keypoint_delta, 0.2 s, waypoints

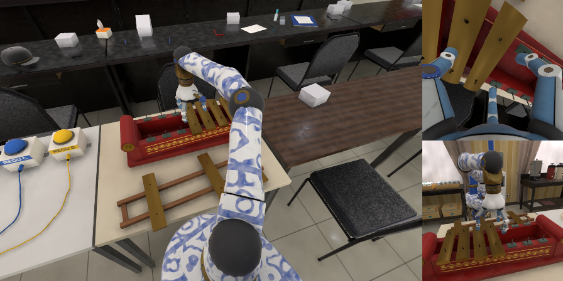R -100 577 683, -1 100 1, -95 -1 -31, 105, tips 0 -74 146, 46 27 147, -46 27 147. Base. Camera 754, 0 75 66, 100 0 0

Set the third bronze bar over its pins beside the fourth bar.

R532492478508501501492500495t500501501i505503500m493504500 B500499500
